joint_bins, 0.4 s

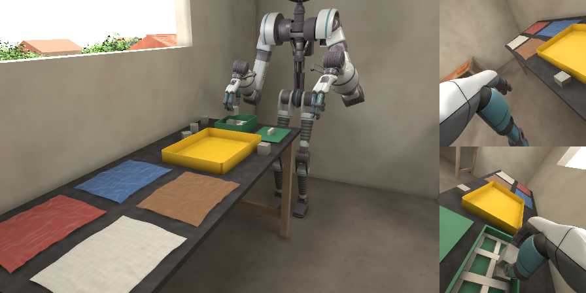R joints 12 12 -7 127 3 -94 16, 549 -208 147, 0 -1 -100, 100 -9 0, 45, tips 22 25 153, 30 91 155, 6 91 155. L joints 33 25 -3 101 24 -88 8, 723 350 214, 0 0 -100, -100 0 0, 119, tips 21 13 152, 30 -130 154, 6 -130 154. Torso joints 569. Base. Camera 2142 700 565, -79 -50 -35, -53 85 -3

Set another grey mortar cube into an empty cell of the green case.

124 133 109 128 137 139 125 65 128 128 128 128 128 128 128 128 128 128 128 128 128 128 128 128 255 128 128 128 128 128 128 128 128 128 128 128 128 128
